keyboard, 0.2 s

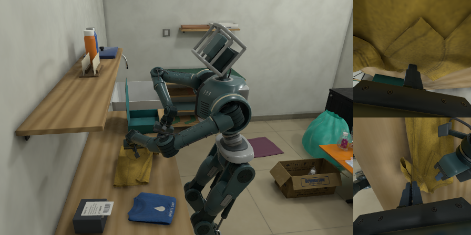R -110 789 1364, -38 93 -6, -92 -38 -12, 4. L -248 847 1386, -8 77 64, -99 0 -12, 0. Base. Camera 866, 0 42 91, 100 0 0

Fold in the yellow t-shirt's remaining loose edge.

R> d7 f1 w2 z2 L> r1
